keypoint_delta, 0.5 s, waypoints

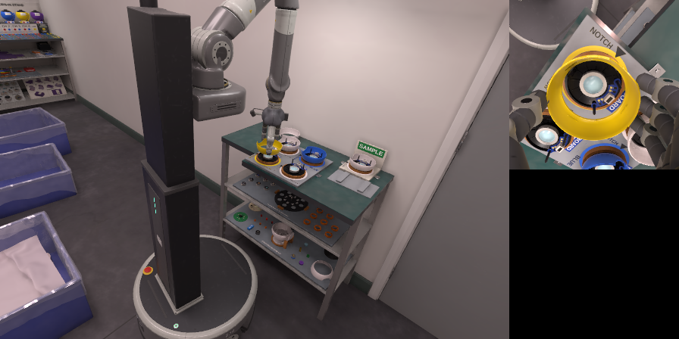R 121 577 1167, 0 100 0, 8 0 100, 110, tips 0 -69 176, 30 59 178, 0 65 177, -30 60 178. Base. Camera 674, 5 53 85, 100 -9 0

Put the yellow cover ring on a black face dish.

R499524498503501516499499489t500505501i500500500m500493500r500500500 B500500500
